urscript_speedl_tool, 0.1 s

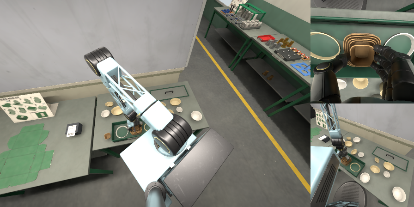R -205 1103 417, -2 100 0, -98 -2 -18, 66, tips 0 -46 176, 30 38 178, 0 43 178, -30 37 178. Base. Camera 1184, 0 85 53, 100 0 0

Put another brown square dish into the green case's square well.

speedl(in_tool([0.000, 0.000, 0.000, 0.00, 0.00, 0.00]), a=5)
rq_move(127)
set_thumb([0.000, 0.010, 0.000])
set_index([0.000, 0.000, 0.000])
set_middle([0.000, 0.000, 0.000])
set_ring([0.000, 0.000, 0.000])
set_base([0.000, 0.000, 0.00])
